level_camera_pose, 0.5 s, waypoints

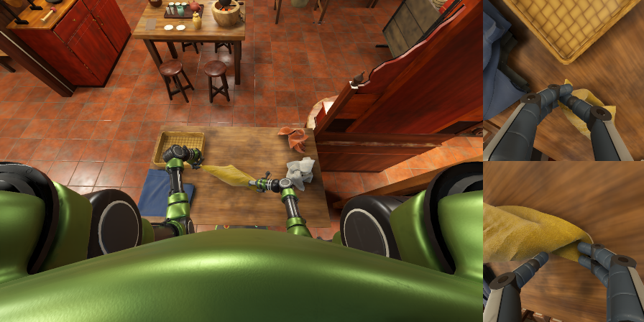R 81 981 264, -39 91 13, 87 41 -29, 44, tips 0 -32 146, 12 29 146, -12 30 146. L -255 884 372, 0 100 0, 77 0 64, 0, tips 0 -1 143, 12 5 143, -12 -6 147. Base. Head 0 66. Camera 1811, 0 91 41, 100 0 0
R520745316461591513587541471044t500500500i500500500m500500500 L436721343500600500577500564000t500500500i500500500m500500500 B500500500 E500500

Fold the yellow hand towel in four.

R521746315461591513587541472053i500509502m500507501 L436721343500600500577500564001t500473480i500518488m500530482 E501500
